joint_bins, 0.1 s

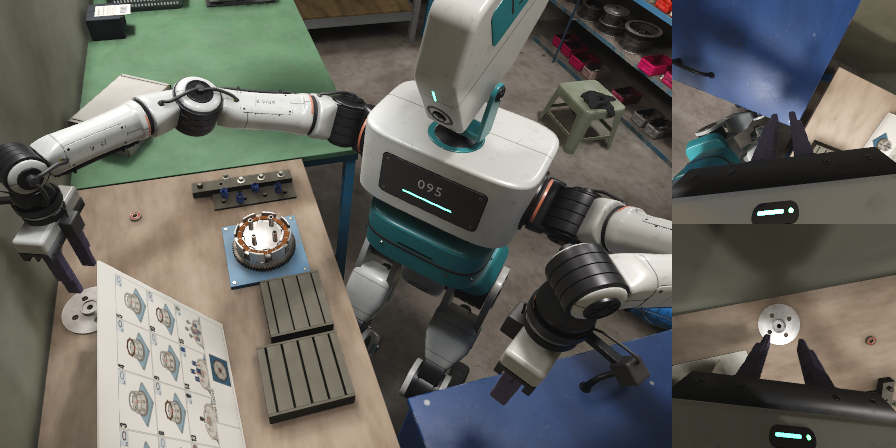R joints 113 39 -122 36 -66 95 -127, 580 -476 107, 0 0 -100, -87 -50 0, 50. L joints 142 48 -116 102 -55 99 -51, 399 251 206, 0 0 -100, 99 -17 0, 20. Torso joints 277. Base. Camera 784 179 855, -58 -34 -74, -54 84 5

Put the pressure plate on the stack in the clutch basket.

128 128 128 128 128 128 128 100 128 128 128 128 128 128 128 40 128 128 128 129
